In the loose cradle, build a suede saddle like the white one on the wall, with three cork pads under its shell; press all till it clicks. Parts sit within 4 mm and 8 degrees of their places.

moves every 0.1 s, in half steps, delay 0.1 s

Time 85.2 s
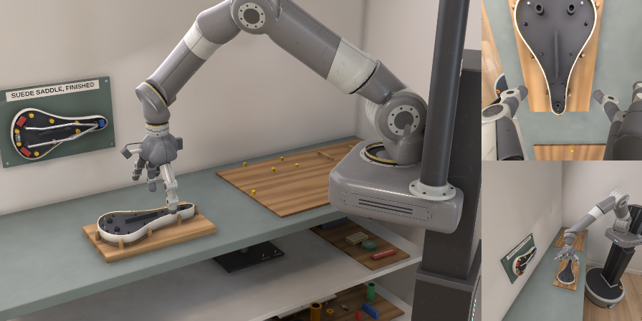C522 R448676634500600500455500589122t500424676i530624657m500570678r470624657e509546588

R593500574500510500500t500507500m500487500
R593500574500510500500t500508500m500488500
R594500577501510498500t500508500m500488500
R595500575501508498500t500509500m500488497
R593500574500508500500t500509500m500488492
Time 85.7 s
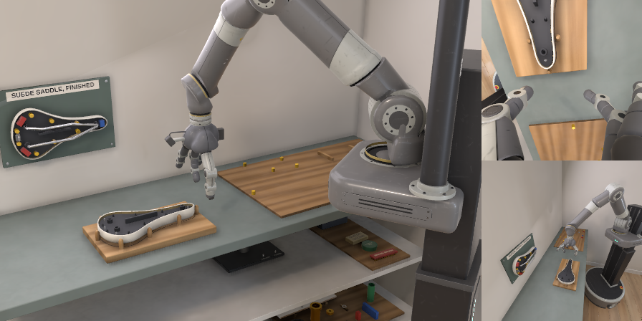C522 R475677655500600500463500593093t500434676i530624657m500551678r470624657e518538600

R593500574500510500500t500510500m500487485
R593498574501510498500t500510500m500488486
R591502571501510498500t500510500m500489491
R582504565500508500500t500510495m500490496e518500542
R566516553500506500500t500512489m500490499e508508539
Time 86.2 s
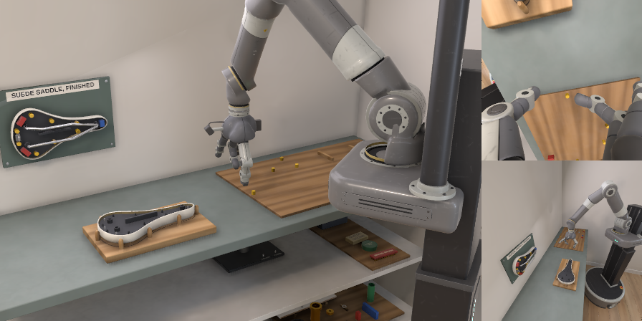C522 R503677676499600500472500596055t500450675i530624657m500529660r470624657e527534616

R543538535501506498500t500512485m500489500e498520539
R522546519t500513486m500495500e489526533
R506536507t500510492m500496500e489520519
R500522500t500507496e493512510
R501510498t500505500e497506503
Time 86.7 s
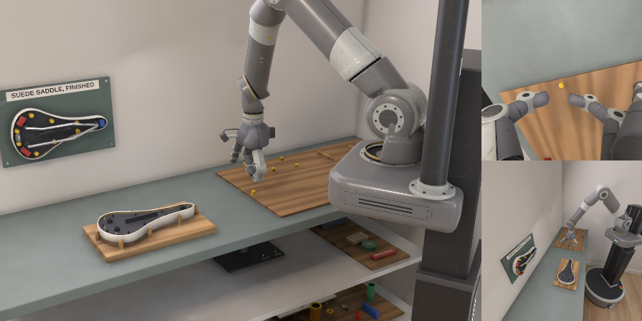C522 R509686682500600500475500597028t500469657i530624657m500520660r470624657e526539623

Rt500505501e498502499
R500500500t500507501
Rt500506500
Rt500506500
Rt500501499m500497499
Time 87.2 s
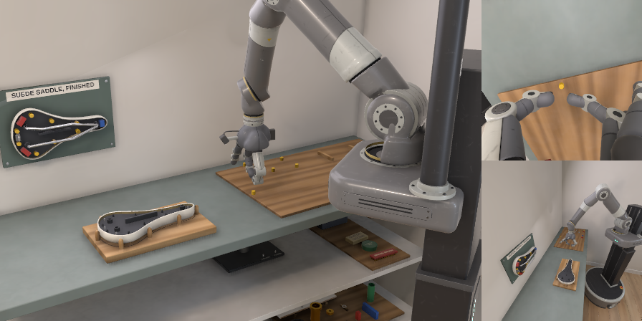C522 R509687682500600500475500597019t500476658i530624657m500519660r470624657e526539623

Rt500504497i500496504m500491496r500496503
Rt500501499i500500501m500498499r500499500
Rt500502500i500501499m500503501r500501499
Rt500501501
R500506500i500502498r500502499
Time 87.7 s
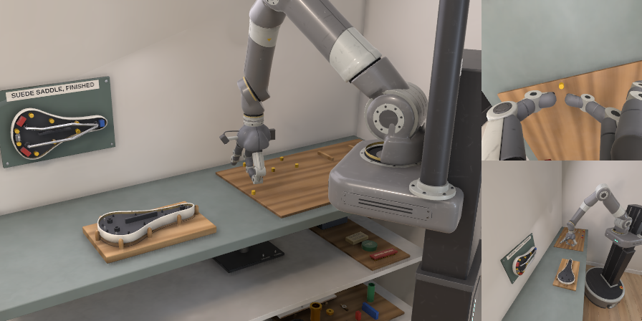C522 R509687682500600500475500597015t500479657i530622659m500517659r470624657e526539623

R500518500
R498530499i500504496
R498538499
R501536498
R501526498
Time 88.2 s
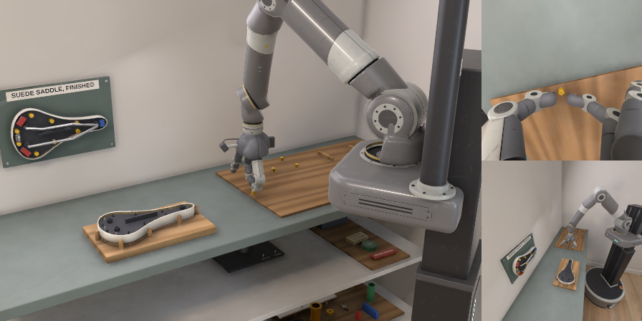C522 R509694681500600500475500597015t500479658i530622659m500518660r470625657e524543626

R500514500i500503498
R500506500
hold
hold
hold
hold
